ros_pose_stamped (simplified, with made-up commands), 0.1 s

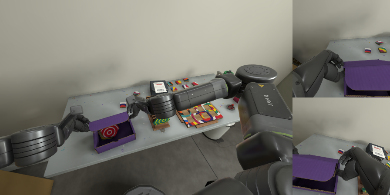R 419 -82 137, 13 47 -87, 99 -16 7, 20, tips 15 29 124, 21 64 125, 4 64 125, -12 64 122, -28 67 109. L 417 103 136, 18 -41 -89, -94 -34 -3, 14, tips 13 -32 124, 21 -61 124, 4 -61 124, -12 -57 121, -28 -60 109. Base. Camera 89 -30 549, 68 -27 -68, -36 -93 1
right_pose: {position: {x: 0.4191, y: -0.0821, z: 0.1366}, orientation: {x: -0.731, y: -0.634, z: -0.212, w: 0.138}}
right_gripper: {position: 0.0201}
right_thumb: {thumb_x: 0.0149, thumb_y: 0.0289, thumb_z: 0.1240}
right_index: {index_x: 0.0209, index_y: 0.0638, index_z: 0.1252}
right_middle: {middle_x: 0.0041, middle_y: 0.0642, middle_z: 0.1253}
right_ring: {ring_x: -0.0123, ring_y: 0.0643, ring_z: 0.1218}
right_little: {little_x: -0.0278, little_y: 0.0668, little_z: 0.1091}
left_pose: {position: {x: 0.4174, y: 0.1030, z: 0.1355}, orientation: {x: 0.794, y: -0.562, z: 0.198, w: 0.119}}
left_gripper: {position: 0.0137}
left_thumb: {thumb_x: 0.0132, thumb_y: -0.0324, thumb_z: 0.1236}
left_index: {index_x: 0.0209, index_y: -0.0613, index_z: 0.1244}
left_middle: {middle_x: 0.0039, middle_y: -0.0610, middle_z: 0.1244}
left_ring: {ring_x: -0.0124, ring_y: -0.0567, ring_z: 0.1215}
left_little: {little_x: -0.0278, little_y: -0.0596, little_z: 0.1089}
base: {forward: 0.0000, left: 0.0000, turn_left: 0.000}

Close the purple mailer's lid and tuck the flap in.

right_pose: {position: {x: 0.4107, y: -0.0832, z: 0.1169}, orientation: {x: -0.710, y: -0.659, z: -0.201, w: 0.147}}
right_gripper: {position: 0.0195}
right_thumb: {thumb_x: 0.0170, thumb_y: 0.0293, thumb_z: 0.1243}
right_index: {index_x: 0.0211, index_y: 0.0626, index_z: 0.1254}
right_middle: {middle_x: 0.0042, middle_y: 0.0645, middle_z: 0.1253}
right_ring: {ring_x: -0.0123, ring_y: 0.0643, ring_z: 0.1217}
left_pose: {position: {x: 0.4085, y: 0.0986, z: 0.1167}, orientation: {x: 0.766, y: -0.602, z: 0.179, w: 0.133}}
left_gripper: {position: 0.0147}
left_thumb: {thumb_x: 0.0154, thumb_y: -0.0314, thumb_z: 0.1234}
left_index: {index_x: 0.0209, index_y: -0.0613, index_z: 0.1254}
left_middle: {middle_x: 0.0039, middle_y: -0.0611, middle_z: 0.1244}
left_ring: {ring_x: -0.0124, ring_y: -0.0578, ring_z: 0.1215}
left_little: {little_x: -0.0278, little_y: -0.0595, little_z: 0.1089}
base: {forward: 0.0001, left: 0.0000, turn_left: 0.000}
